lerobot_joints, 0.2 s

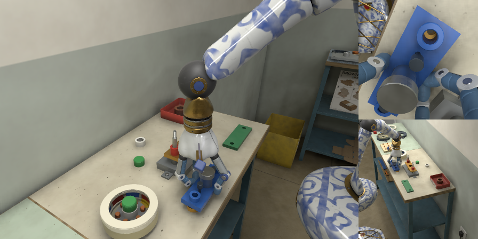R joints -17 26 13 106 -5 52 33, 440 206 24, -6 0 -100, 100 -1 -6, 31, tips 0 -45 146, 5 11 140, -6 11 140. Torso joints 466. Base. Camera 252 610 431, 46 -75 -47, -86 -52 0
{"j1.pos": -17.1, "j2.pos": 26.4, "j3.pos": 13.1, "j4.pos": 105.7, "j5.pos": -5.3, "j6.pos": 51.7, "j7.pos": 33.1, "grip.pos": 22, "thumb_x.pos": 0.0, "thumb_y.pos": -45.4, "thumb_z.pos": 146.4, "index_x.pos": 4.6, "index_y.pos": 11.2, "index_z.pos": 139.6, "middle_x.pos": -5.9, "middle_y.pos": 11.2, "middle_z.pos": 140.0, "t1.pos": 465.7, "forward.pos": 0.0, "left.pos": 0.0, "turn_left.pos": 0.0}

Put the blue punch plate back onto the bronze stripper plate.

{"j1.pos": -17.0, "j2.pos": 25.7, "j3.pos": 13.3, "j4.pos": 105.4, "j5.pos": -5.1, "j6.pos": 52.7, "j7.pos": 32.9, "grip.pos": 11, "thumb_x.pos": 0.0, "thumb_y.pos": -1.8, "thumb_z.pos": 128.5, "index_x.pos": -15.4, "index_y.pos": -12.6, "index_z.pos": 118.5, "middle_x.pos": 15.0, "middle_y.pos": -12.8, "middle_z.pos": 118.9, "t1.pos": 465.8, "forward.pos": 0.0, "left.pos": -0.1, "turn_left.pos": 0.0}
